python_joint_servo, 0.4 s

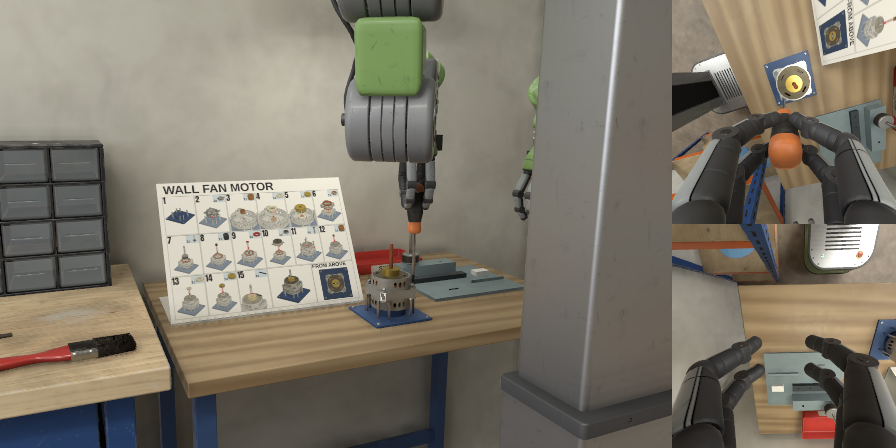R joints 29 -15 87 37 54 -139 -65, 457 -403 206, 0 0 -100, 0 100 0, 48, tips 19 -32 146, 18 32 147, -18 32 147, -18 -32 147. L joints -36 13 77 15 131 133 -32, 494 -105 243, 0 0 -100, 95 -33 0, 8, tips 19 13 146, 18 -11 146, -18 -11 146, -18 12 146. Torso joints 840. Base. Camera -519 538 423, 89 -41 -19, -42 -91 1
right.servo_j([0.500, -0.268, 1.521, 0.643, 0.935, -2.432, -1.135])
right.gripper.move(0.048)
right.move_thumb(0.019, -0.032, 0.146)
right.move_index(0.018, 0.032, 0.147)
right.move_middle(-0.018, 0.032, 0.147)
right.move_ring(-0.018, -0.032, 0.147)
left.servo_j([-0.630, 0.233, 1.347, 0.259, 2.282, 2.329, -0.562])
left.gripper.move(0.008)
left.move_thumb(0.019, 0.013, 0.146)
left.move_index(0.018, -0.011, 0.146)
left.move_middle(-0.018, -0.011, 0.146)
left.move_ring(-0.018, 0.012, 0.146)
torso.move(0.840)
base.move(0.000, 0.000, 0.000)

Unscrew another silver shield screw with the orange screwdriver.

right.servo_j([0.500, -0.269, 1.526, 0.641, 0.938, -2.436, -1.132])
right.move_middle(-0.018, 0.031, 0.147)
left.servo_j([-0.632, 0.244, 1.412, 0.146, 2.318, 2.268, -1.426])
left.gripper.move(0.000)
left.move_thumb(0.018, 0.003, 0.142)
left.move_index(0.020, 0.007, 0.138)
left.move_middle(-0.016, 0.006, 0.139)
left.move_ring(-0.016, -0.009, 0.137)
torso.move(0.838)
